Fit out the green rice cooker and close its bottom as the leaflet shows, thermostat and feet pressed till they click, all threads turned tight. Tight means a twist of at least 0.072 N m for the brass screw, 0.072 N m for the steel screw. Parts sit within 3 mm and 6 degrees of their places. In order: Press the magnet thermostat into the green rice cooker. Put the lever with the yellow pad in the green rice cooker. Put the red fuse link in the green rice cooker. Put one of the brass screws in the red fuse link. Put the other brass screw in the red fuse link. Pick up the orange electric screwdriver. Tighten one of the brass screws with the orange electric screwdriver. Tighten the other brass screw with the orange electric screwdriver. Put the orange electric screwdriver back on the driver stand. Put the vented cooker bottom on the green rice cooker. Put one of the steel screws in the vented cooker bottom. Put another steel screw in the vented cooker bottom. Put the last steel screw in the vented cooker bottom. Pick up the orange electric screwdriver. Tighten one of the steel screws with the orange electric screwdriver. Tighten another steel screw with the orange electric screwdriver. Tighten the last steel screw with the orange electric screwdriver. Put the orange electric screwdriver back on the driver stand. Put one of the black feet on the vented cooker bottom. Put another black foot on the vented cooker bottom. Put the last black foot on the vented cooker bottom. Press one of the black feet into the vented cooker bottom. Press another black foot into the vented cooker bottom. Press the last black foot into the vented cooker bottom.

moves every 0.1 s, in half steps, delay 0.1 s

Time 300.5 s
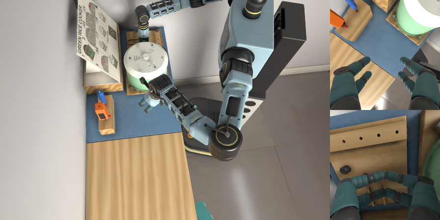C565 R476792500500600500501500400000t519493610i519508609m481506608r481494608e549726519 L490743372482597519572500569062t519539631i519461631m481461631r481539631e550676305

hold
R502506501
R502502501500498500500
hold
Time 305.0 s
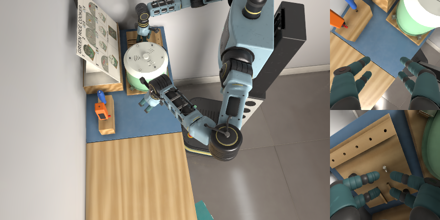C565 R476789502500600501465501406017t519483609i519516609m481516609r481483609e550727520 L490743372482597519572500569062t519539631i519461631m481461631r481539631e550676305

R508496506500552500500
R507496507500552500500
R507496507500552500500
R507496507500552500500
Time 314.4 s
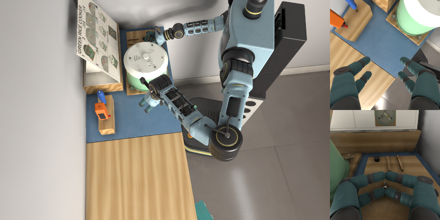C565 R476793500409541492492500600000t519494608i519507609m481508609r481492610e599749506 L491743372482597519572500569062t519539631i519461631m481461631r481539631e549677305

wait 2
R502496501
R502494501
R502488501
R502484501
hold
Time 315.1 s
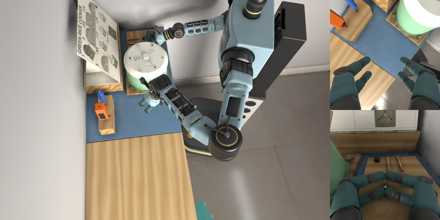C565 R476792500409540492492500600000t519494608i519507609m481508610r481492610e600749506 L490743372482597519572500569062t519539631i519461631m481461631r481539631e549677305

hold
hold
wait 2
R502490501
R502482501
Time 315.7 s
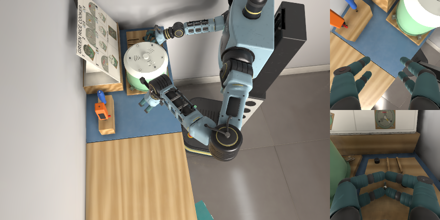C565 R476791500409540492492500600000t519494608i519507609m481508610r481492610e600749505 L490743372482597519572500569062t519539631i519461631m481461631r481539631e549677305

R503466500
R504456501501500496500
R509460504502500484500
R514474508502500470500
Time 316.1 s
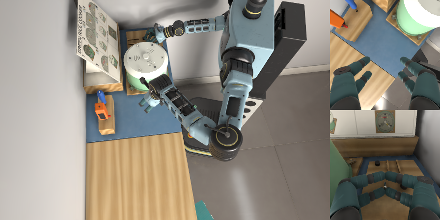C565 R476787500409541492491500600000t519494608i519507609m481508610r481492610e601749505 L490743372482597519572500569062t519539631i519461631m481461631r481539631e550677305

R519486511504500461500
R521494512506498455500
R523498516505498452500
R523498516505498452500
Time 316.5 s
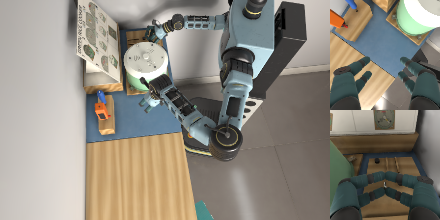C565 R478785501418557493491500600000t519494608i519507609m481508610r481492610e600750504 L491743372482597519572500569062t519539631i519461631m481461631r481539631e549677305

R524498515505500449500
R522498514505500449500
R522500514505500449500
R522500514505498449500
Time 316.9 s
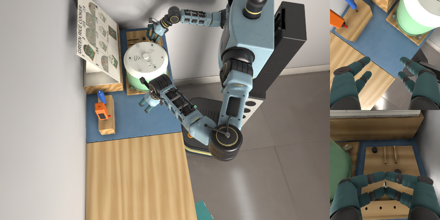C565 R482785504436576494490499600000t519494608i519507609m481508610r481492610e594749507 L491743372482597519572500569062t519539631i519461631m481461631r481539631e550677305

R522500514505498449500
R522498514506498450500
R522500514506498450500e432482520
R522500514506498450500
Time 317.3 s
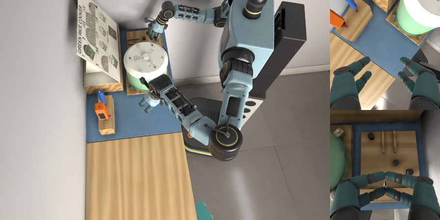C565 R486786506459591496489499599000t519494608i519507609m481508610r481492610e584748509 L490743372482597519572500569062t519539631i519461631m481461631r481539631e550677305

R522500514505498449500
R522500514504500451500
R521500512504500451500
R521500512505500452500
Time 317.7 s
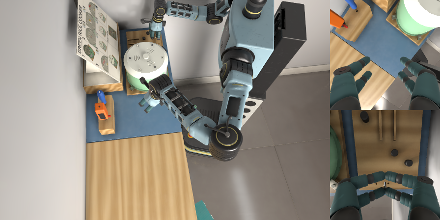C565 R489786508484599499488499599000t519494608i519507609m481508610r481492610e573745512 L490743372482597519572500569062t519539631i519461631m481461631r481539631e550677305

R521510512504498454500
R518522513505498459500
R513534509504498471500
R508540506
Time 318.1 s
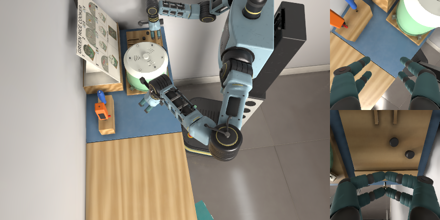C565 R493788510510600501488500599000t519494608i519507609m481508610r481492610e564741511 L490743372482597519572500569062t519539631i519461631m481461631r481539631e550676305

R506532502500500493500
hold
hold
hold
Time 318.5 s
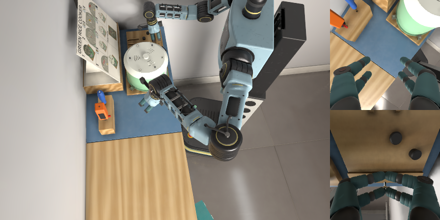C565 R494793511517598502487500599000t519494608i519507609m481508610r481492610e561740510 L490743372482597519572500569062t519539631i519461631m481461631r481539631e550676305

hold
R502500501
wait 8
R500500500
R497502500
R494504501
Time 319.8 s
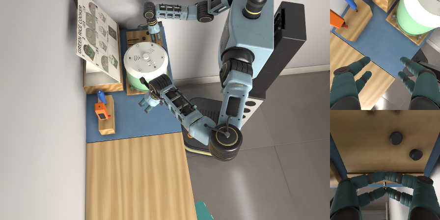C565 R494793511517599502487500599000t519494608i519507609m481508610r481492610e561740510 L490743372482597519572500569062t519539631i519461631m481461631r481539631e550676305

R493506500
R494504501
hold
hold
